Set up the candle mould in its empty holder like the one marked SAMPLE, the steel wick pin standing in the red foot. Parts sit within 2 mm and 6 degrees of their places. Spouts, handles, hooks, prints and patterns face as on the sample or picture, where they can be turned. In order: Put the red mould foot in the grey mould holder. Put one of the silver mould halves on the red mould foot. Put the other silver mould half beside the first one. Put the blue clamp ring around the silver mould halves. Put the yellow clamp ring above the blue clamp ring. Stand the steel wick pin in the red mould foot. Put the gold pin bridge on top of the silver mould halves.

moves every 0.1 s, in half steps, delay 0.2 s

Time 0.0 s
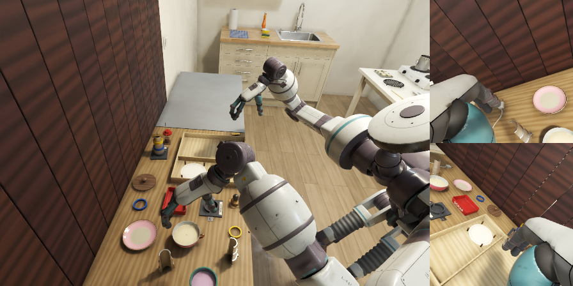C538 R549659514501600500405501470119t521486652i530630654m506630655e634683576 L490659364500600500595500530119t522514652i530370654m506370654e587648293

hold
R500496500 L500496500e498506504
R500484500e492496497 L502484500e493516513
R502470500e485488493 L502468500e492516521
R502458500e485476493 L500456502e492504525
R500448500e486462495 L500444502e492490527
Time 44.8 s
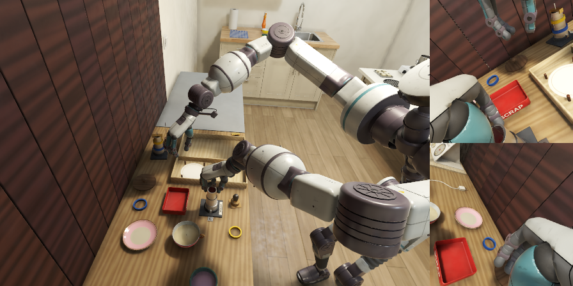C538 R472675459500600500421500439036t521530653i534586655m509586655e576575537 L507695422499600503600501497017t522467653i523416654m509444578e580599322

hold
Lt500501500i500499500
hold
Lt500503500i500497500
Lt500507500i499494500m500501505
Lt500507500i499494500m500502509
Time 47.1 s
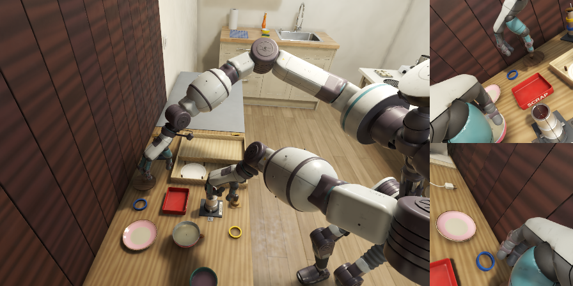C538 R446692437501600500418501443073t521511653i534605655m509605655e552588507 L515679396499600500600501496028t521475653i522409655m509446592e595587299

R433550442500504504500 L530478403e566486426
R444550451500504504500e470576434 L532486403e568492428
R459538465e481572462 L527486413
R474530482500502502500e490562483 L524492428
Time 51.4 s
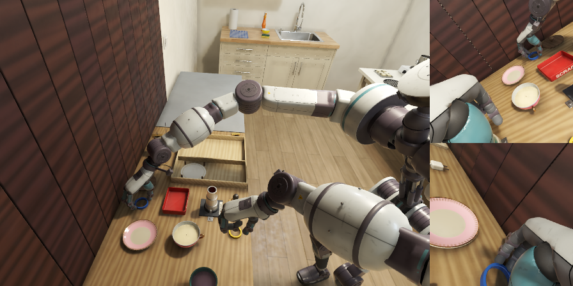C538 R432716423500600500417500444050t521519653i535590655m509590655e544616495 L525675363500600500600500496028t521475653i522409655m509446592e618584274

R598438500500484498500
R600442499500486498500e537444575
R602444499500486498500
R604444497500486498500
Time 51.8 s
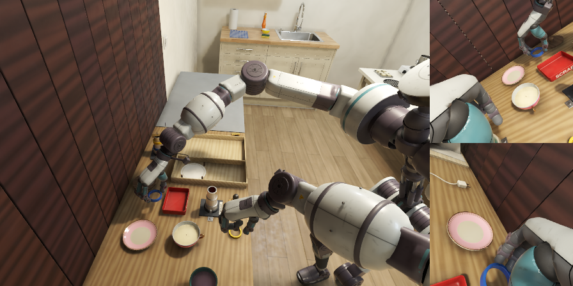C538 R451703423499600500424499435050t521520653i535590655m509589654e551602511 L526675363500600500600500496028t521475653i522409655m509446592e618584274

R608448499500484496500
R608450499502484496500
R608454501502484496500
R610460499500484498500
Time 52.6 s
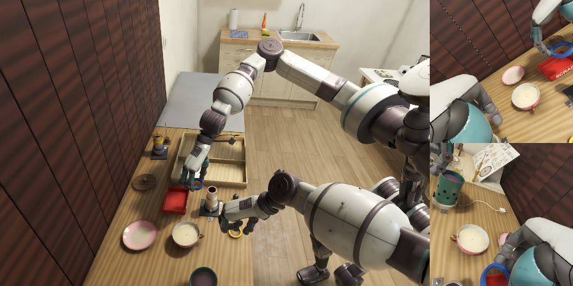C538 R496683422498600500439499420050t521519653i535590655m509589654e569590536 L526675363500600500600500496028t521475653i522409655m509446592e618584274

R534526499500492496500
R514522499500496498500
hold
hold
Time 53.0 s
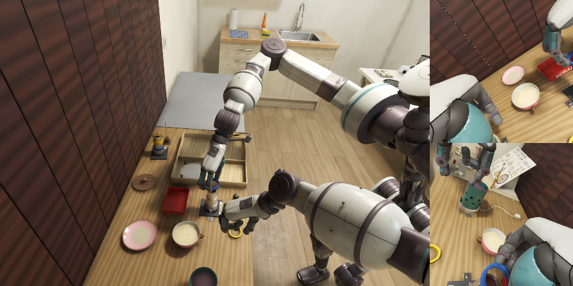C538 R508686422500600500446500416050t521519653i535590655m509589654e571591539 L526675363500600500600500497028t521475653i522409655m509446592e618584274

hold
R500514498
R498530496
R498544498
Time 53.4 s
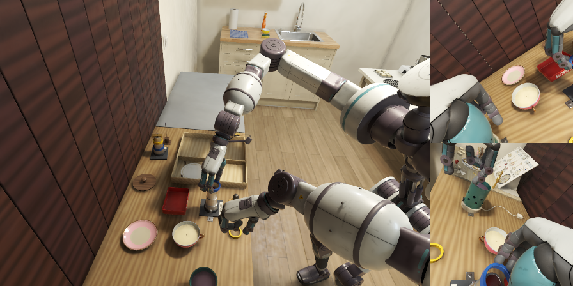C538 R508686422500600500446500416050t521519653i535590655m509589654e570591538 L526675363500600500600500497028t521475653i522409655m509446592e618584274

R500546500
R502542500
R502534500
R500524500t503520497i498489498
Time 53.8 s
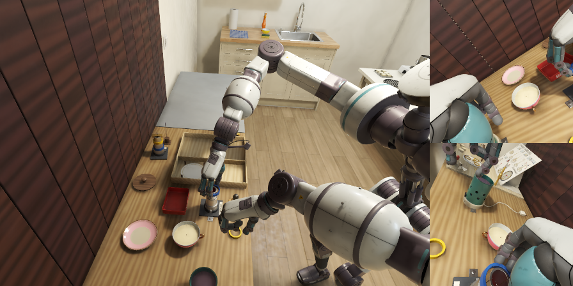C538 R508695421500600500446500416050t521519653i535590655m509589654e568594536 L525675363500600500600500497028t521475653i522409655m509446592e618584274

R496516498
R496514498
R500518500
R502524500
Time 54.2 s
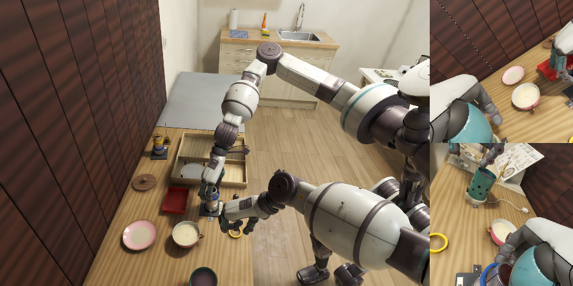C538 R507700421500600500446500416050t522519653i534591655m509589654e566595535 L526675363500600500600500497028t521475653i522409655m509446592e618584274

R502534502
R500542502t502522496e492524497
R500546502t502525496i498487498m499490498e492526497
R500540502e491518493
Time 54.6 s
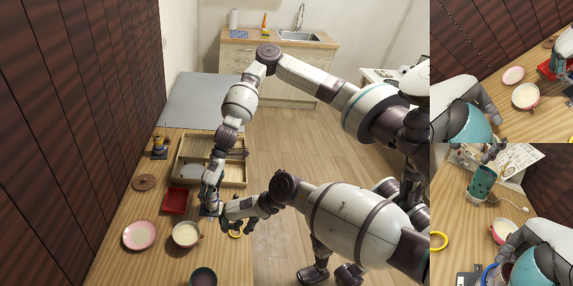C538 R507703421499600500446500416050t522520653i534591655m509589654e565597534 L526675363500600500600500497028t521475653i522409655m509446592e618584274

R502536502
R500530502
R500526502t502524496i499487497
R500520502
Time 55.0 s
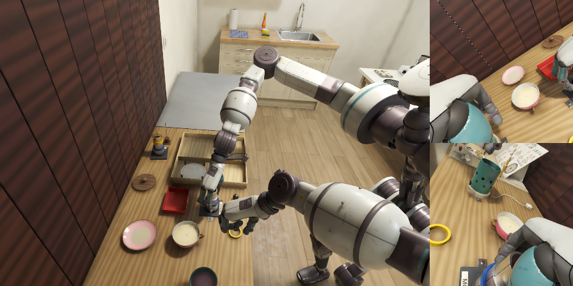C538 R507709421500600500446499416050t522520653i534590655m508589654e564600533 L526675363500600500600500497028t521475653i522409655m509446592e618584274

hold
hold
R500508500500500500500t501512499i499494499m500495499
R500502500t500499500i500500501m500500501
R500500500i500501500m500501500
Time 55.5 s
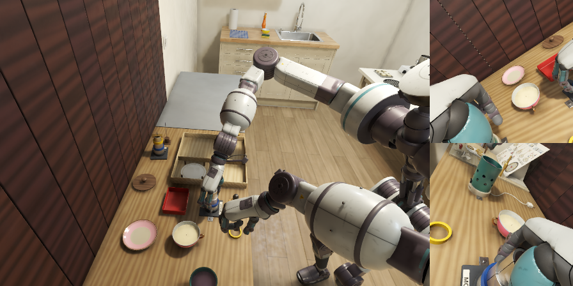C538 R507711421500600500446500416050t521519653i534590655m508589654e564600533 L526675363500600500600500497028t521475653i522409655m509446592e618584274

hold
Rt501500500i500501499m500501499
Rt500499500i500501500m500501500
Rt500496500i500506500m500506500
Rt500493500i499510500m500512500
Rt500495500i499508500m501510500
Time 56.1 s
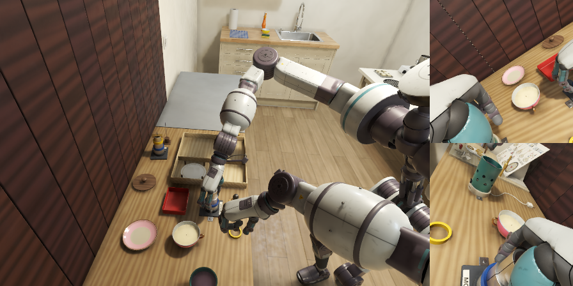C538 R507711421500600500446500416055t521517653i534593655m508591654e564600533 L526675363500600500600500497028t521475653i522409655m509446592e618584274

Rt500499500m501505500
Rt500502500
Rt500503500
hold
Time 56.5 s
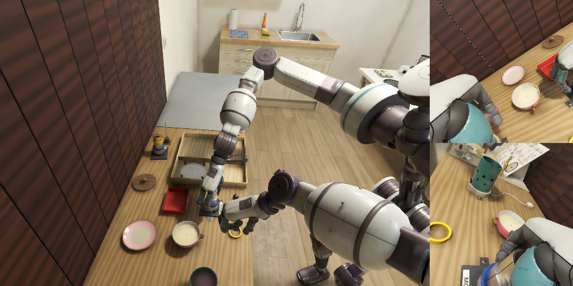C538 R507710421500600500446500416067t521514653i533601655m509601654e564600533 L526675363500600500600500497028t521475653i522409655m509446592e618584274

hold
R500474500
R500446500
R502416498e519464514
R509404491e521466516
R527410470500496498500
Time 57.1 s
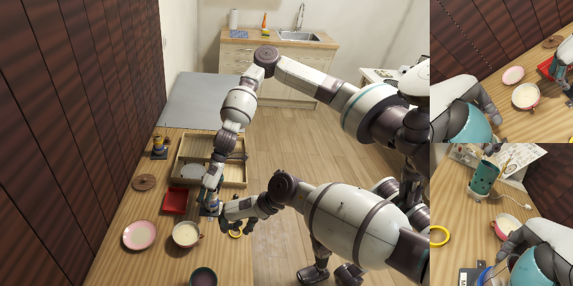C538 R507703421500600500446500416066t521514653i533601655m509601654e566595535 L525675363500600500600500496028t521475653i522409655m509446592e618584274

R548434446502494498500
R560478425502494500500
R565516416500494500500e465492449
R565548418500492500500e457516443
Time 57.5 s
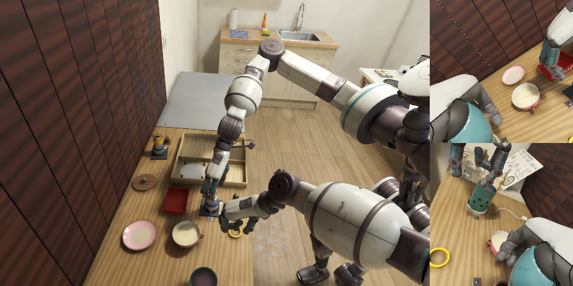C538 R514687413500600500448500415066t521514653i533601655m509601654e566588532 L526675363500600500600500496028t521475653i522409655m509446592e618584274

R560562427e455530442
R551568439500494498500e460538449
R542568452
R525558470498496500500
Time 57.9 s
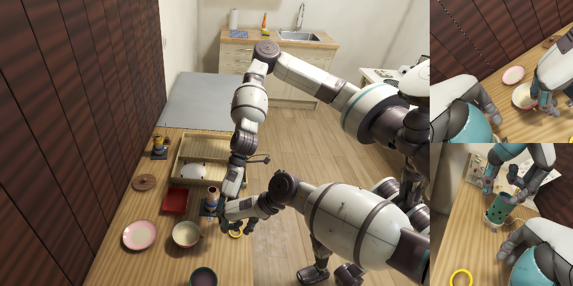C538 R527696397500600501452500413066t521514653i533601655m509601654e557593520 L526675363500600500600500497028t521475653i522409655m509446592e618584274

R513540483
R506524496
hold
hold
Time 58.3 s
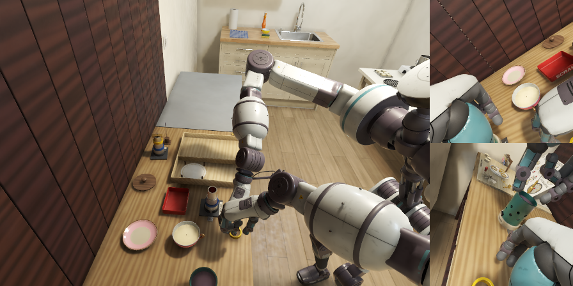C538 R532707391500600500454500411066t521514653i533601655m509601654e553600516 L526675363500600500600500497028t521475653i522409655m509446592e619584273

hold
R500518502
R500534504
R499540506
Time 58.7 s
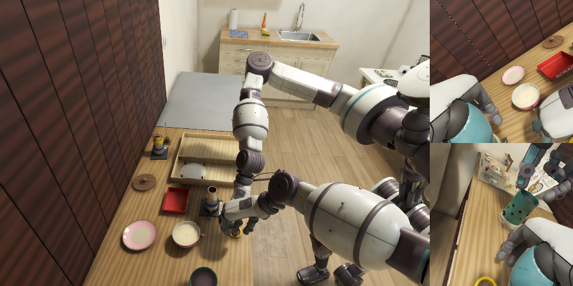C538 R532708391500600500454500411066t521514653i533601655m509601654e553600516 L526675363500600500600500497028t521475653i522409655m509446592e619584273

R498536504
R500534502
R502532500
R500530500
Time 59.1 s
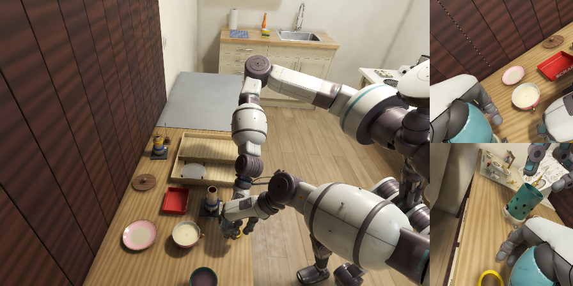C538 R532716392500600500454500411066t521514653i533601655m509601654e552606515 L526675363500600500600500497028t521475653i522409655m509446592e619584273

R500526500
R500516500
hold
hold
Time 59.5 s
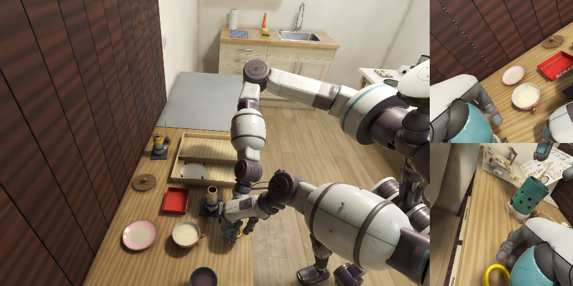C538 R532721392500600500454500411067t521514653i533601655m509601654e552609514 L526675363500600500600500497028t521475653i522409655m509446592e619584273

hold
R500502500t500502500i500498500m500498500
R500500500t500505500i500495500m500495500
Rt500509500i500491500m500491500
Rt500512500i500489500m500490500
Rt500511500i500489500m500489500
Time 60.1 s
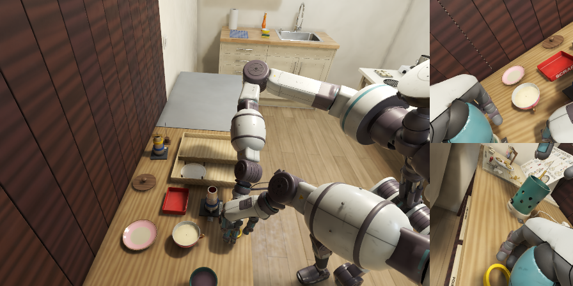C538 R532721392500600500454500411062t521516653i533598655m509598655e552609514 L526675363500600500600500496028t521475653i522409655m509446592e619584273

Rt500510500i500495500m500495500
Rt500499500i500499500m500499500
Rt501511498i499494499m500496498
Rt502524495i499488497m499489496
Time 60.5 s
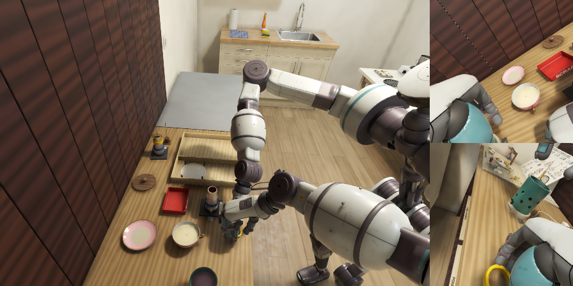C538 R532721392500600500454500411046t521523654i534590655m509589655e552609514 L526675363500600500600500497028t521475653i522409655m509446592e619584273

Rt503534491i498483496m499485495
hold
Rt504534491i498481496m500484495
hold
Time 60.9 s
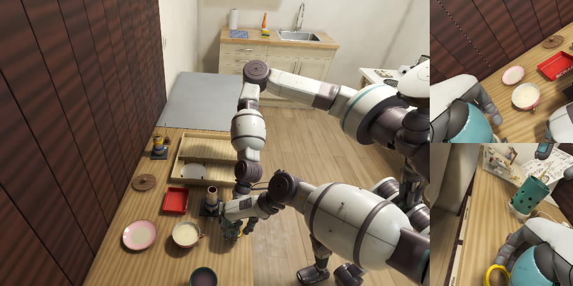C538 R532721392500600500454500411042t521525653i534588655m509588654e552609515 L526675363500600500600500497028t521475653i522409655m509446592e619584273

Rt503532491i498482495
R500498502t503529493i498484496m499486496
R498478502500502500500t503526494i498486497m499488497
R496454504500504500500t503525494i498487497e509472511
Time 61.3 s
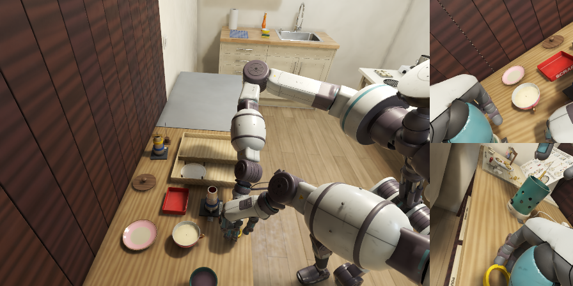C538 R532721392500600500454500411042t521525653i534587655m509587654e552609515 L526675363500600500600500497028t521475653i522409655m509446592e619584273

R491428511500506500500t503523495i498488497m500489497e516458521
R484414521500510500500t503522495m500490497e525450532
R475410534500514500500t502521496i499488497
R464412545500518500500m500491497
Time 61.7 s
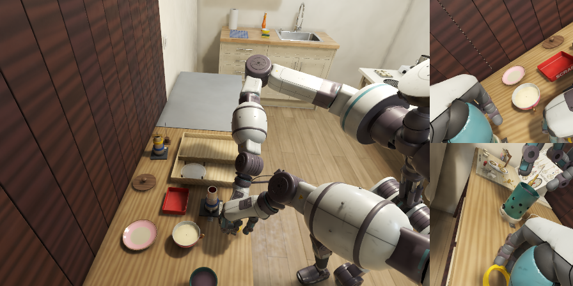C538 R530708394500600500450500414043t521524653i534588655m509587654e555601519 L526675363500600500600500496028t521475653i522409655m509446592e618584274

R456422554500522500500m500490497
R451428560500522500500t502522495
R448438567502524500500e541480553
R444448569502526500500e536494547
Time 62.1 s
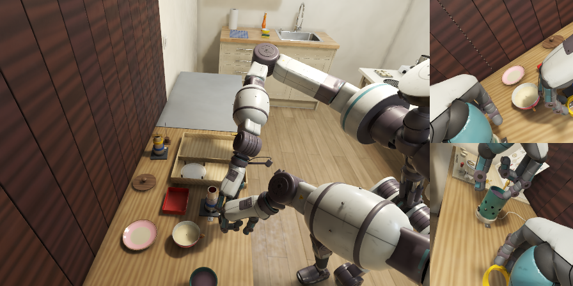C538 R522691405499600499438499422043t521524653i534587655m509587654e563592529 L526675363500600500600500496028t521475653i522409655m509446592e618584274

R446468567500526498500t502524495e532498541
R451486560500524500500t502525495m499490497e522504528
R465508541502518500500i498488497
R480520522502512500500
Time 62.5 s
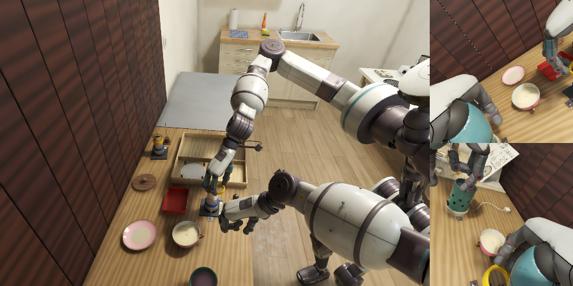C538 R511683419500600499424500434042t521524653i534587655m509587654e570592538 L526675363500600500600500496028t521475653i522409655m509446592e618584274

R493518509
R498506502500502502500
hold
hold
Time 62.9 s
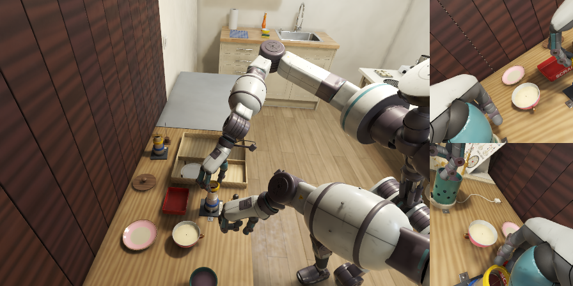C538 R508686422500600500421500439042t521524653i534587655m509587654e570593539 L526675363500600500600500497028t521475653i522409655m509446592e618584274

R502506498
R502512498
R502514498
R502514498
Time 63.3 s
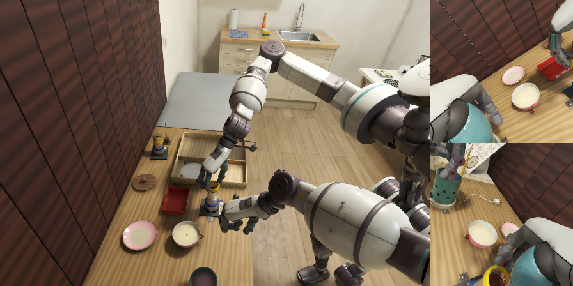C538 R508687422500600500421500439042t521524653i534587655m509587654e570594539 L526675363500600500600500497028t521475653i522409655m509446592e618584274

R498514498
R494514499
R496514498
R500516500
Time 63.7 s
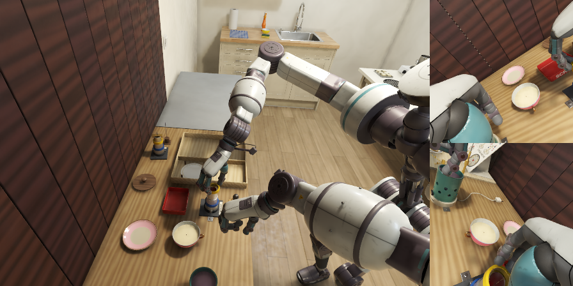C538 R508690421500600500421500439042t521524653i534587655m509587654e569595538 L526675363500600500600500497028t521475653i522409655m509446592e618584274

R502524500
R500534500
R500540500
R500542502t504525494i498487497m500489496
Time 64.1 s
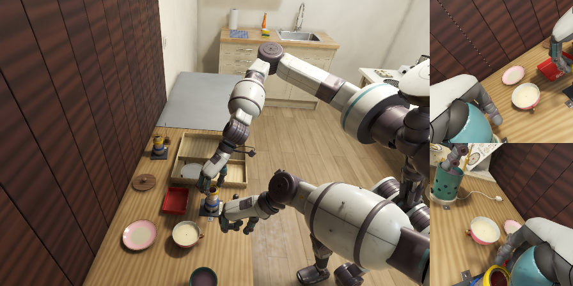C538 R508694421499600500421500439042t520524653i534587654m508587654e568596537 L526675363500600500600500497028t521475653i522409655m509446592e618584274

R500538502
R500536502
R502530502t504528494i498486497m500488497
R502526502t503529493i498485497
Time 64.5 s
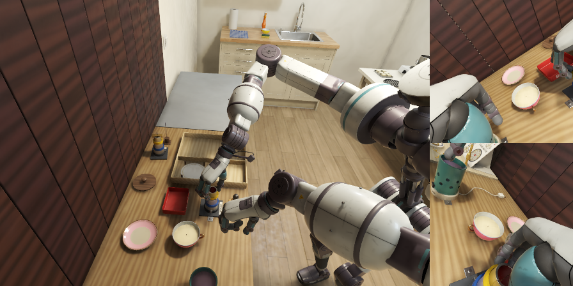C538 R508700421500600500421500439042t521524653i534587654m509587654e566598536 L526675363500600500600500497028t521475653i522409655m509446592e618584274

R502520502t504530493m500487497
Rm500487496
R500520502t503529493
hold
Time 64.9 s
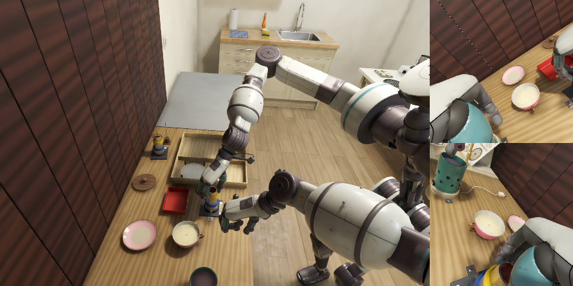C538 R508701421499600500421499439042t521524653i534587655m509587654e566599536 L526675363500600500600500496028t521475653i522409655m509446592e618584274

R502518502t502522496i499489498m500490498
R502510502t501507499i500496499m500497499
R500502500500500500500t500499500i500501500m500501500
R500502500
Ri500501500m500501500
Rt501500500i500501500m500501500
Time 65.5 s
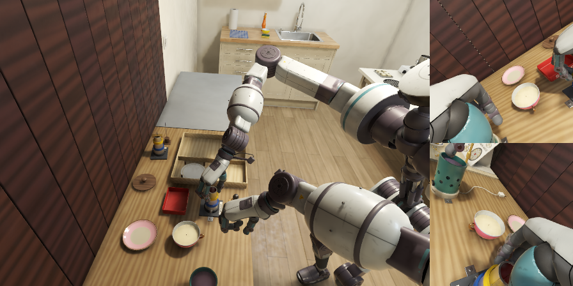C538 R507700421499600500421499439045t521522653i534588655m509588654e566599536 L526675363500600500600500497028t521475653i522409655m509446592e618584274

Rt500498500i500503500m500503500
Rt500494500i499509500m500508500
Rt500494500m500510500
Rt501497500i500506500m500506500
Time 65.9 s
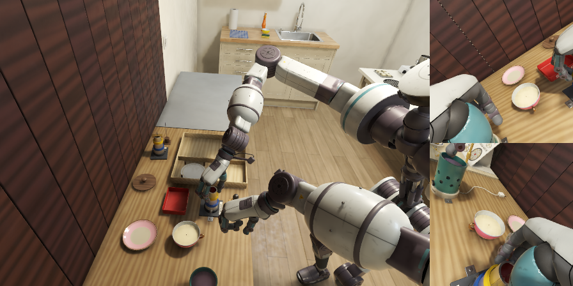C538 R508701421499600500421499439049t521521653i534591655m509591654e566599536 L526675363500600500600500497028t521475653i522409655m509446592e618584274

Rt501501500i500501500
hold
R500498500e503506506
R500482500
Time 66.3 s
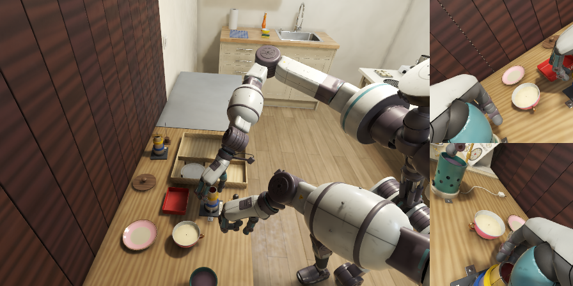C538 R508701421499600500421499439060t521518653i533598655m509598654e566599536 L526675363500600500600500497028t521475653i522409655m509446592e618584274

R500464500
R500448498
R502446500502500498500
R502454500
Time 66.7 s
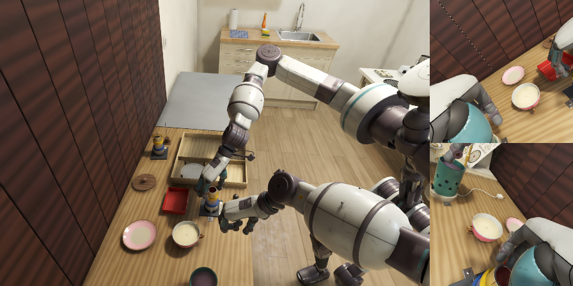C538 R507694421499600500421499439059t522518653i533597655m509598654e568596537 L526675363500600500600500496028t521475653i522409655m509446592e618584274

R500466500
R500484500
hold
hold
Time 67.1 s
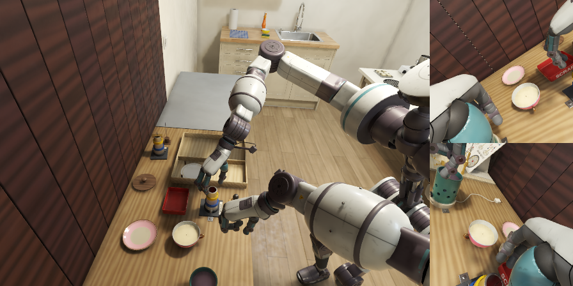C538 R508687421500600500421500439059t522518653i533597655m509598654e569592538 L526675363500600500600500497028t521475653i522409655m509446592e618584274

hold
Rt500496501i499505501m500494498
Rt500487502i496516502m498479487
Rt500476501i493521501m498463465
Rt500473498i492522498m500464448
Rt500481497i492517496m501480457
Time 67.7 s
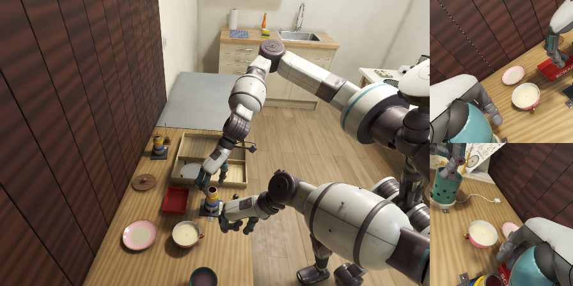C538 R508687421500600500421500439065t521510655i531608657m508584646e569592538 L526675363500600500600500497028t521475653i522409655m509446592e618584274

Rm501493474
Rm501499490
hold
R498500502t500501500i499499500
